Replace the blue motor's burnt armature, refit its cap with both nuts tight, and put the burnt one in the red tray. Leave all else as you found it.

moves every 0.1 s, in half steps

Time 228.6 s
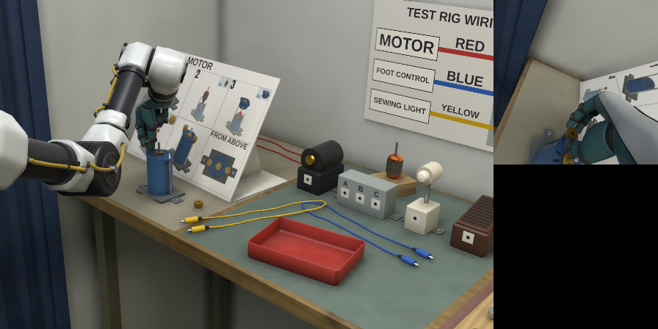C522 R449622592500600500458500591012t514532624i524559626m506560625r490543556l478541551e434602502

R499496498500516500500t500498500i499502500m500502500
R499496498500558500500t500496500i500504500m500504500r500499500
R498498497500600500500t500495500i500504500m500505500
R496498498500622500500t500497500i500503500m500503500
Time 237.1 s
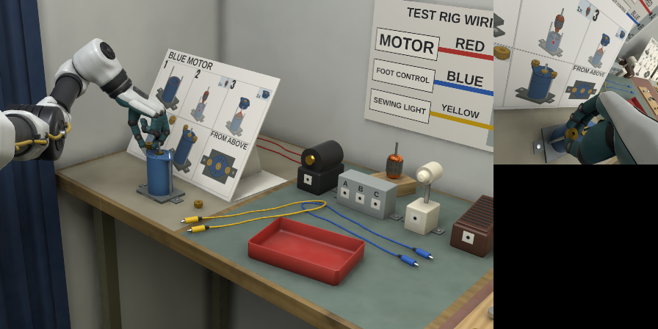C522 R449622592500600500599500512012t516532624i524559626m506559625r490540561l479539555e410591511

R498496497500444500500r500500497l500500498
R498496497500424500500
R498496497500400500500t499512496i498494497m500496498r500501497l500501498
R500496496500382500500t499513496i498493497m500495498
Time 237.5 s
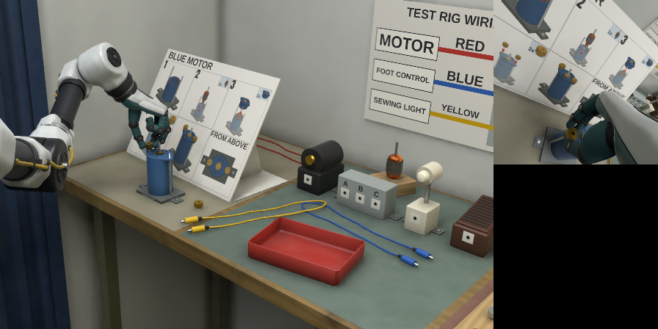C522 R449622592499600499588501548012t516532624i524559626m506559625r490540559l479539553e412603505

R501496497502374499500
R501496497502370499500r499501499l500501499
R499496498502370499500t498512497
R499496498500370500500
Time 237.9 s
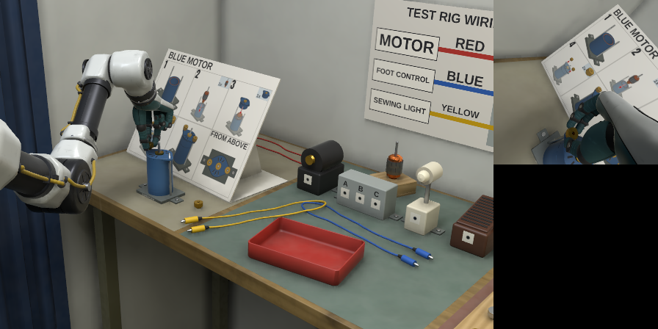C522 R449623592501600500515500599012t516533624i524559625m506559625r490541557l478541552e423609501

R499494498501378502500t498509497i499494498m500496498r500501499
R501494497501414502500t500504499i500498500m500498500
R501496497501462502500t501499500i500501500m500501500r500499500
R499496498499530503500t500497500i500503500m500503500r500499501
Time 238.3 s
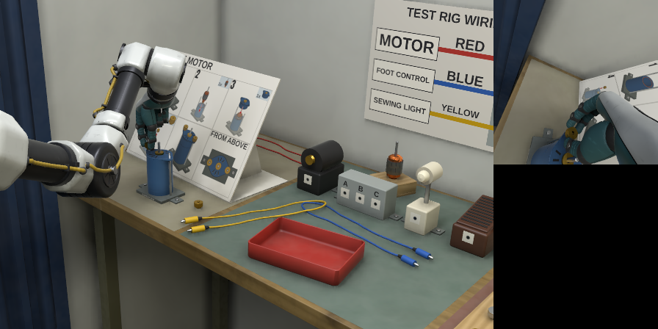C522 R449622592501600500459500591013t516532624i524560626m506560625r490542556l478541551e433602502

R497496499498584501500t500496500i499503500m500504500
R496496498500618500500m500503500
R496496498500628500500t500499500i500501500
R496496498500630500500i500502500m500501500r500500501l500499501
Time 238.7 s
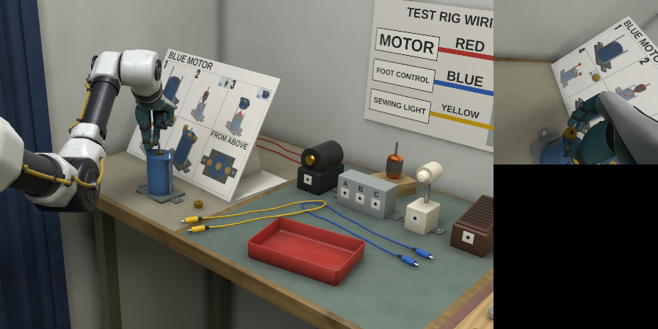C522 R450622592500600500521500598020t516528624i524564626m506564625r490541557l478541551e423609501

R496496500500630500500t499500500m500501500r500499504l500499504
R496496500501626497500m500501500l500499503
R496496500501622497500t499504500i500494499m500497500r500500508l501499507
R496496498499602498500t499506500i500493499m500495500r500500506
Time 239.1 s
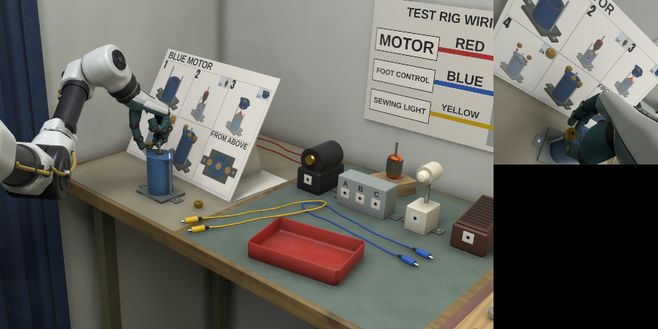C522 R449622592499600500580501560021t516528624i524565626m506565625r490540561l478540555e411603506

R496494498499578498500
R498496497499560498500t500500499m500495500
R499496498500552500500t501499499i500501500m500495500
R499496498500550500500t501505499i499499500m500499499
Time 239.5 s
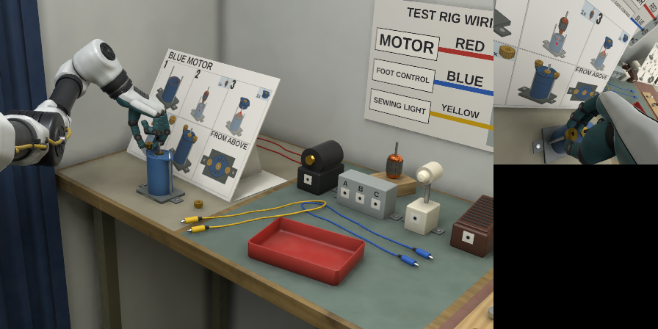C522 R449622592500600500600500509015t514530624i524560625m506559626r490540566l479539560e410589512

R498496497500534500500t502512498i499497499m500498498r500500498l500500499
Rt502514497i499495499m500498498r500500497l500500497
R498496497500488500500t502511498i500497499l501500497
R499496498500466500500t502511497i499496498m500495498r500500497
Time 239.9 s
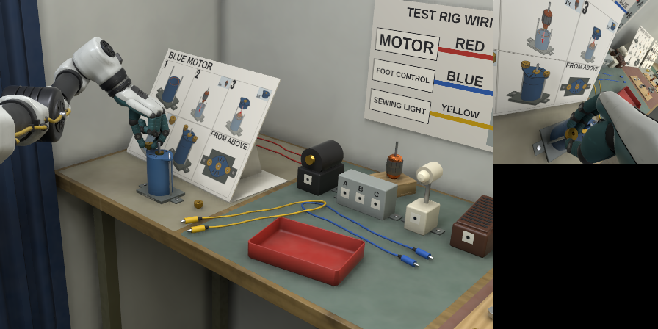C522 R449622592500600500600500496013t514532625i524560625m506560625r490540564l479539557e410582514

R501496497500452500500t502510497r500500497l501501498
R500496496500448500500t502512497i499495499l501500498
R498496497502446499500t501513496i499494499r500500497l500500498
R499496498502426499500t500515496m499495498l500500498
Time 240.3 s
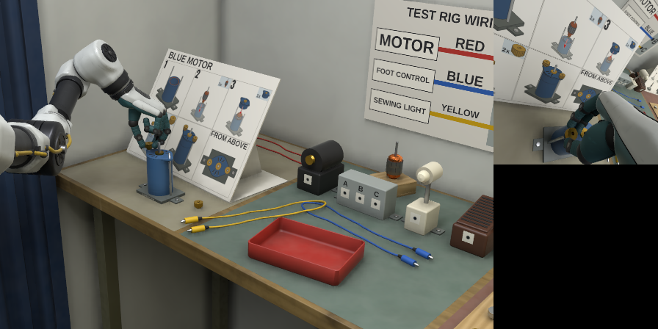C522 R449622592499600500597501524012t516532625i523560625m506559625r490540561l479540555e410596509

R499496498500402500500i499493498r500501497l500500498
R499496498500384500500t499514496l500501498
R499496498500376500500m500495498r500501498l500501498
R499496498500372500500
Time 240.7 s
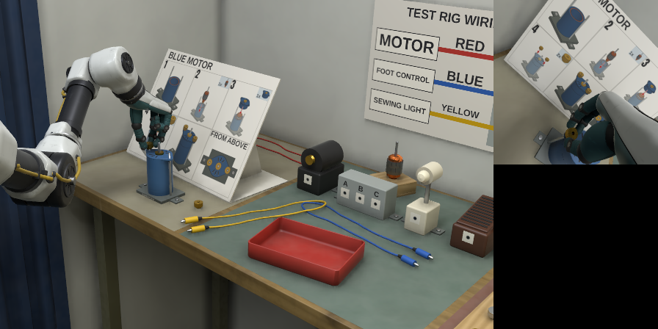C522 R449622592500600499556501583011t515533625i524560626m506559625r490541558l479540552e416608502

R499496498500372500500r499501498l500501499
R499496498500372500500
R499496498501374502500
R498496497501408502500t499513496r500502499
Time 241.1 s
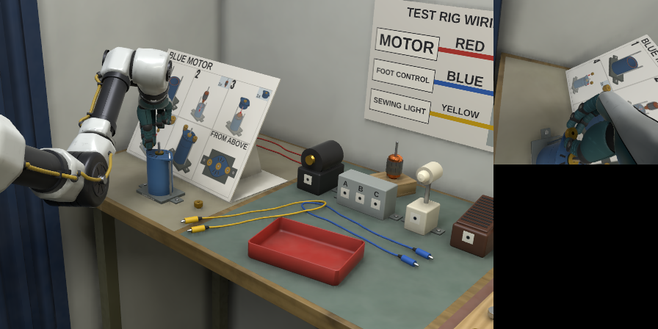C522 R449622592501600499487501599011t515533625i524560626m506559625r490542556l478541551e430605502

R498496497502454503500
hold
hold
hold
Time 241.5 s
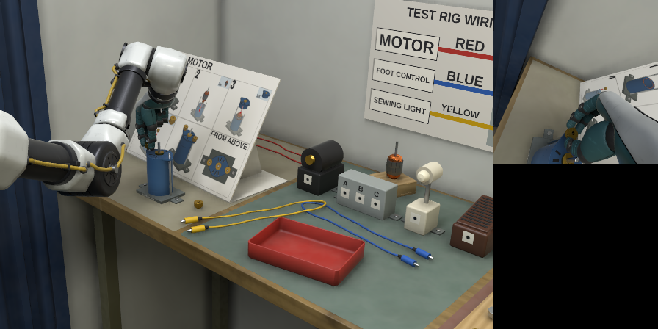C522 R449622592500600500457500590011t515533625i524560626m506559625r490543556l478541551e434602502

R499496498500500500500t499508498i499496499m500497499
R499496498500506500500t500501500i500499500m500499500
R499496498499544498500t500498500i500502500m500502500
R499498498499590498500t500496500i500504500m500504500
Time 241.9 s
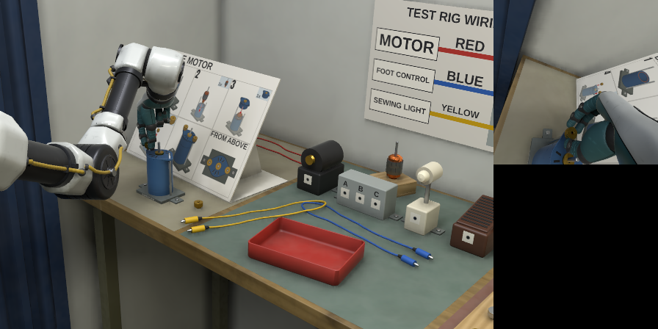C522 R449622592500600500473500596015t515531625i524562626m506561626r490543556l478541551e433603502

R496498498500620500500t500495499i500505499m500505499r500499501l500499501
R496496498500628500500i499504500m500504500r500499502l500499504
R495496499500628500500t500499500i500502500r500498506l500499503
R496496500499628498500r500499504l501499506
